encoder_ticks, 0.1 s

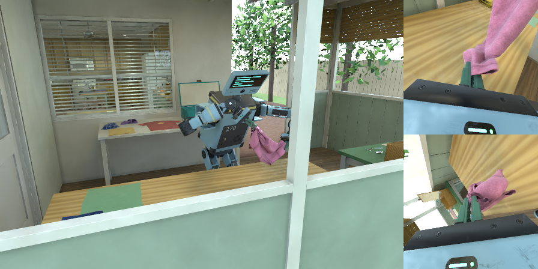R joints 110 58 -55 120 87 -71 109, 516 -185 1148, 54 52 -67, -48 -46 -75, 5. L joints 110 49 -95 106 111 -25 -32, 547 71 963, 28 -82 -51, -95 -33 0, 3. Torso joints 413. Base. Camera 1728 -1318 1547, -82 50 -26, 53 85 -2
3298,2711,1418,3414,3038,1238,3291,5,3299,2601,962,3253,3306,1763,1688,3,413,0,0,2048

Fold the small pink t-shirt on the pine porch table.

3261,2751,1436,3411,3082,1276,3207,4,3315,2608,1002,3241,3342,1708,1671,0,413,0,0,2048
